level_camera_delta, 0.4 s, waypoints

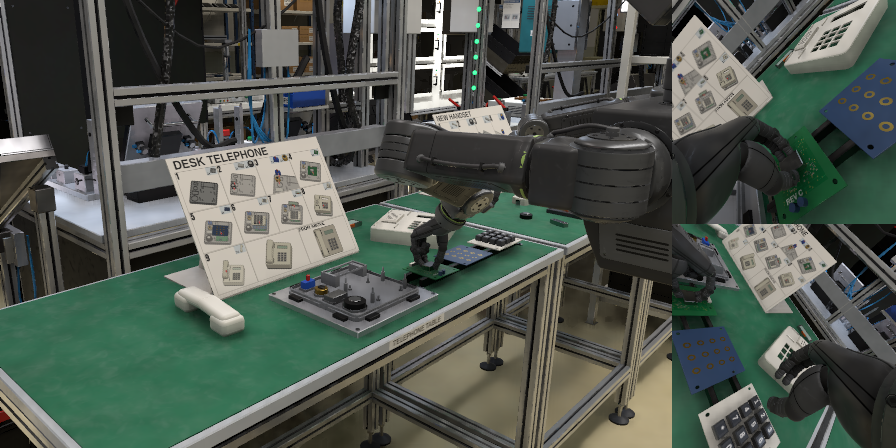R 357 384 1457, 0 100 0, -95 0 32, 23, tips 12 21 104, 20 57 106, 5 57 106, -9 34 55, -18 33 50. L 204 469 1268, 0 100 0, 72 -1 -69, 17, tips 12 -25 104, 20 -54 105, 6 -55 105, -8 -34 53, -18 -33 48. Base. Camera 506, 0 29 96, 100 0 0

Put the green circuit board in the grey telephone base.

R500500500500500500501t500500500i500500500m500500500r500500500l500500500 L500487500500500500485t502483494i499509497m499509496r500500497l501499497 B500500500
